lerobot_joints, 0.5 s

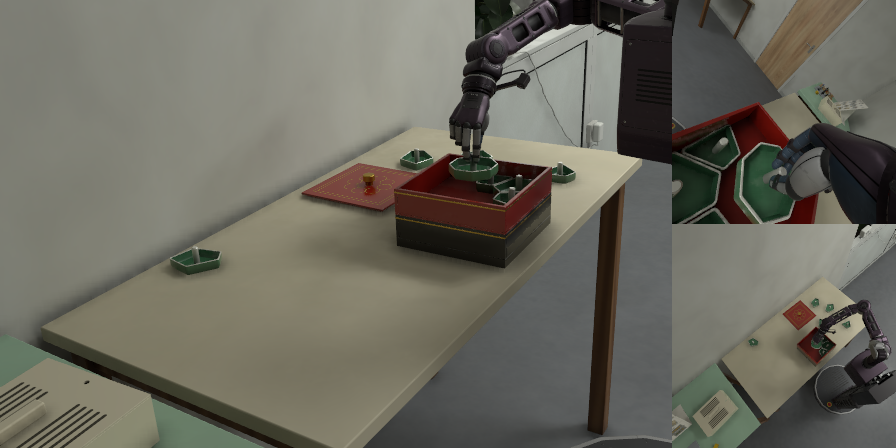R joints 101 20 -107 106 120 -40 -42, 385 99 167, 4 5 -100, -36 93 4, 6, tips 13 30 105, 20 47 105, 5 49 105, -9 35 51, -18 34 46. Torso joints 649. Base. Camera -498 1273 673, 68 -62 -40, -70 -71 -8
{"j1.pos": 101.1, "j2.pos": 20.1, "j3.pos": -107.4, "j4.pos": 105.8, "j5.pos": 120.1, "j6.pos": -40.0, "j7.pos": -42.1, "grip.pos": 7, "thumb_x.pos": 12.6, "thumb_y.pos": 29.6, "thumb_z.pos": 104.7, "index_x.pos": 19.8, "index_y.pos": 47.2, "index_z.pos": 105.3, "middle_x.pos": 4.9, "middle_y.pos": 48.6, "middle_z.pos": 105.4, "ring_x.pos": -8.7, "ring_y.pos": 34.6, "ring_z.pos": 50.6, "little_x.pos": -18.2, "little_y.pos": 34.0, "little_z.pos": 45.8, "t1.pos": 648.8, "forward.pos": 0.0, "left.pos": 0.0, "turn_left.pos": 0.0}

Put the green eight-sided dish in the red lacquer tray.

{"j1.pos": 97.9, "j2.pos": 19.0, "j3.pos": -111.0, "j4.pos": 105.0, "j5.pos": 117.4, "j6.pos": -36.0, "j7.pos": -43.9, "grip.pos": 0, "thumb_x.pos": 12.8, "thumb_y.pos": 35.5, "thumb_z.pos": 102.6, "index_x.pos": 19.1, "index_y.pos": 43.9, "index_z.pos": 104.1, "middle_x.pos": 4.8, "middle_y.pos": 46.1, "middle_z.pos": 104.3, "ring_x.pos": -8.9, "ring_y.pos": 34.8, "ring_z.pos": 50.5, "little_x.pos": -17.9, "little_y.pos": 34.0, "little_z.pos": 45.7, "t1.pos": 648.2, "forward.pos": 0.0, "left.pos": -0.1, "turn_left.pos": 0.0}
